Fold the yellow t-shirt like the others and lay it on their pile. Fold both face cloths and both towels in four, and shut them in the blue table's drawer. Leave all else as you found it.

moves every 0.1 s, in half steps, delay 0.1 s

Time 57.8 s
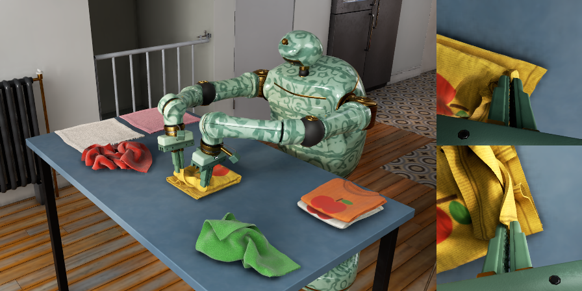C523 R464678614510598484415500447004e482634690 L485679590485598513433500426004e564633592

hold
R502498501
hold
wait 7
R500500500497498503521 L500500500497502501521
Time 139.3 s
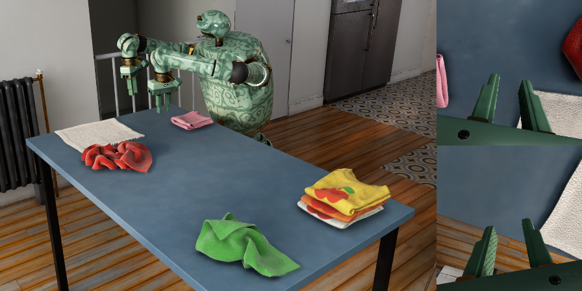C523 R400657764505600498469500405032e396616836 L442657700497600505417500444025e513617706

R487498502
hold
hold
hold
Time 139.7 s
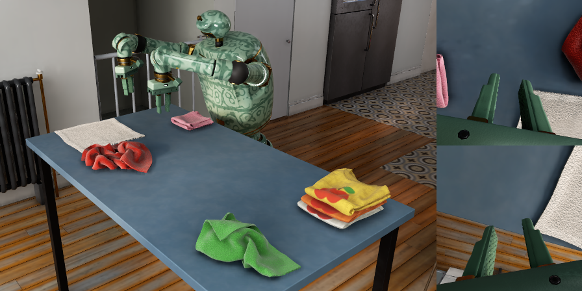C523 R397657764505600498466500406032e396616836 L442657700497600505417500444025e513617706

hold
hold
R504498501
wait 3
R493502496500504500508 L491504503500500500515
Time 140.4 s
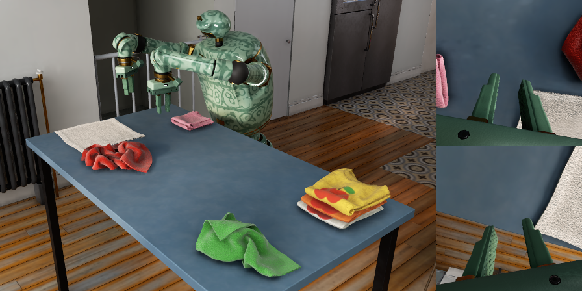C523 R398657764505600498466500406032e396616836 L442657700497600505417500444025e513617706

R483508493501508498500 L479510506500498500500
R473518487499512497500 L468518509502498501500
R465522485499516497500 L460522508503498503500
R464524482499520497500 L455524511503498503500
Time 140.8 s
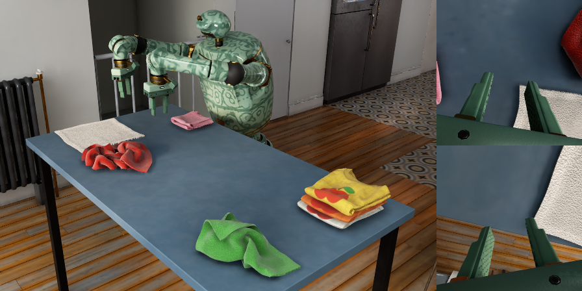C523 R392660761506600497458500409040e397619833 L435660701496600506418500443040e507620708

R464524482496520499500 L456524511501496503500
R464524482496520499500 L456524511501496503500
R464524482496522499500 L456526511503496503500
R464526482497524497500 L457528509503498503500
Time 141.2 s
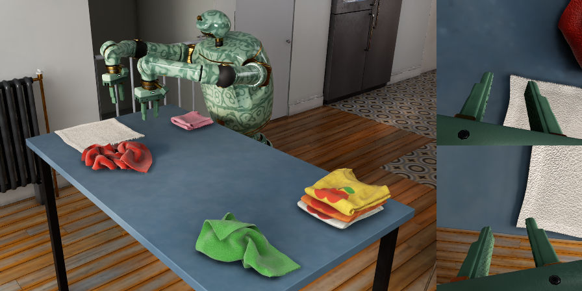C523 R384666757508600494444500417040e398623829 L426666703495600508419500441040e498623712

R467528485497526497500 L461530511503496503500
R473528485497528497500 L465530512503496505500
R479530487497526497500 L470530509503496505500
R486534491498518499500 L474534508503498503500
